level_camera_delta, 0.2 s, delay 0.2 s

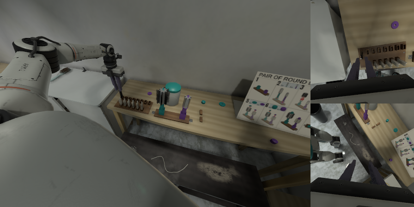R 437 248 52, -16 96 24, 84 0 55, 51. L -259 469 601, 0 100 0, 96 0 -27, 20. Base. Head 38 46. Camera 576, 0 72 70, 100 0 0

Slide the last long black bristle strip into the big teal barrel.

R500500500 L499527500500500500500 B500500500 E499500
